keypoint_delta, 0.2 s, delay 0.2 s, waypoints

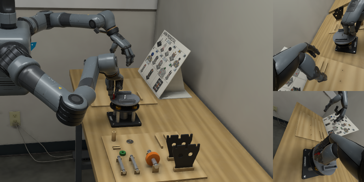R -62 731 1676, 3 100 3, 28 -3 96, 5, tips 17 35 123, 24 55 125, 6 58 124, -14 43 57. L -38 649 1909, -1 100 0, -90 -1 44, 75, tips 17 -1 123, 28 -92 125, 6 -92 124, -13 -40 67. Base. Camera 1723, 2 39 92, 100 -6 0

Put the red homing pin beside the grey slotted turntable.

R499502499502500505499500496t501507498i500496499m500496498r500500500 L500500501496500500504499497t500500500i500500500m500500500r500500500 B500500500
